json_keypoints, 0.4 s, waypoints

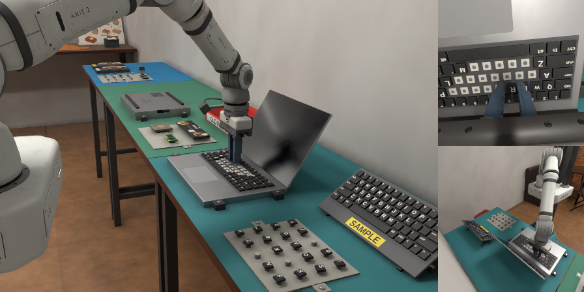R 588 423 835, 0 -1 -100, -14 99 -1, 19. Base. Camera 275 -680 1256, 22 92 -32, 97 -23 1
{"arm": {"points": [588.6, 423.3, 955.3, 591.2, 403.1, 835.4, 585.5, 442.0, 835.2]}, "base": [0.0, 0.0, 0.000]}

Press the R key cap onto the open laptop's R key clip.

{"arm": {"points": [588.7, 423.6, 959.1, 592.0, 397.9, 839.2, 584.8, 447.5, 838.9]}, "base": [0.2, 0.0, 0.000]}
